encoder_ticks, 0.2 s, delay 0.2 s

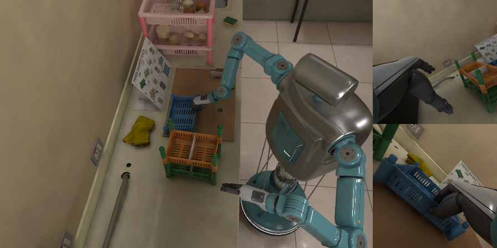R joints 85 84 -126 122 -5 -61 115, 403 -455 62, 27 -15 -95, 84 -44 31, 0, tips 15 39 124, 21 52 125, 5 52 126. L joints 57 56 -22 113 88 -65 17, 484 201 394, 18 -50 -84, -79 44 -43, 96, tips 16 13 123, 21 -104 125, 4 -107 125. Torso joints 414. Base. Camera 749 546 1418, -16 -56 -81, -93 35 -6
3011,3003,610,3442,1987,1357,3357,0,15,39,124,21,52,125,5,52,126,2700,2681,1795,3338,3046,1306,2245,96,16,13,123,21,-104,125,4,-107,125,414,0,0,2048

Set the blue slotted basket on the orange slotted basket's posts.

3092,3126,729,3561,2150,1338,3142,0,16,53,119,20,42,121,5,45,123,2699,2681,1795,3338,3046,1306,2245,96,16,12,122,21,-105,124,4,-107,125,414,0,0,2048
